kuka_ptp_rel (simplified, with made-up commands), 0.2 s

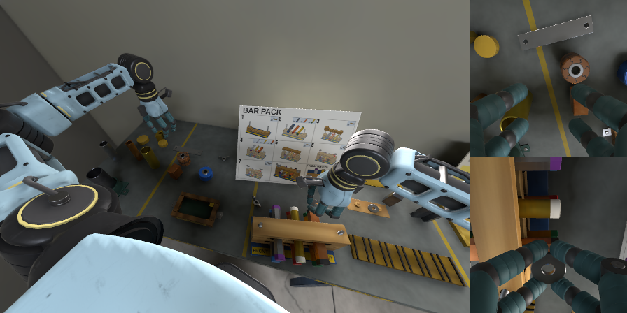R joints 86 35 -86 116 87 -93 57, 394 -77 149, 1 -1 -100, 92 40 0, 1, tips 19 -8 130, 19 9 129, -19 9 129, -19 -10 130. L joints 67 91 -62 97 91 -95 96, 401 511 181, 0 0 -100, 1 -100 0, 38, tips 19 27 131, 19 -26 131, -19 -27 131, -19 27 132. Torso joints 732. Base. Head 29 50. Camera 121 39 578, 57 31 -76, 48 -88 0

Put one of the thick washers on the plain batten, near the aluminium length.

R: PTP_REL {A1 -0.35, A2 -6.15, A3 -0.14, A4 2.02, A5 -0.31, A6 -0.48, A7 8.13}
R: GRIP(0.0)
L: GRIP(38.2)
